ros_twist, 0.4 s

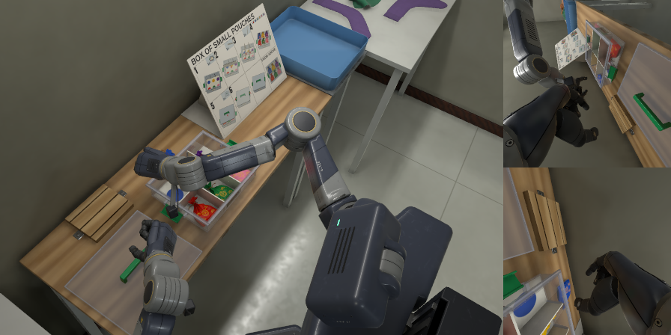R 641 -139 140, 34 -51 -79, 89 45 9, 32, tips 15 14 125, 15 79 125, 6 44 75, -10 40 66, -22 39 60. L 496 62 194, 82 7 -57, -9 100 0, 24, tips 15 -20 124, 15 -74 126, 6 -43 74, -10 -40 66, -21 -39 60. Base. Camera 99 337 1086, 28 -54 -79, -83 -55 9

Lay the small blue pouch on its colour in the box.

right_twist: {linear: {x: 0.104, y: -0.150, z: -0.061}, angular: {x: -0.06, y: 0.08, z: -0.68}}
right_gripper: {position: 0.032}
right_thumb: {thumb_x: 0.000, thumb_y: 0.000, thumb_z: 0.000}
right_index: {index_x: 0.000, index_y: 0.000, index_z: 0.000}
right_middle: {middle_x: 0.000, middle_y: 0.000, middle_z: 0.000}
right_ring: {ring_x: 0.000, ring_y: 0.000, ring_z: 0.000}
right_little: {little_x: 0.000, little_y: 0.000, little_z: 0.000}
left_twist: {linear: {x: 0.000, y: 0.000, z: 0.000}, angular: {x: 0.00, y: 0.00, z: 0.00}}
left_gripper: {position: 0.024}
left_thumb: {thumb_x: 0.000, thumb_y: 0.000, thumb_z: 0.000}
left_index: {index_x: 0.000, index_y: 0.000, index_z: 0.000}
left_middle: {middle_x: 0.000, middle_y: 0.000, middle_z: 0.000}
left_ring: {ring_x: 0.000, ring_y: 0.000, ring_z: 0.000}
left_little: {little_x: 0.000, little_y: 0.000, little_z: 0.000}
cmd_vel: {linear: {x: 0.000, y: 0.000}, angular: {z: 0.000}}
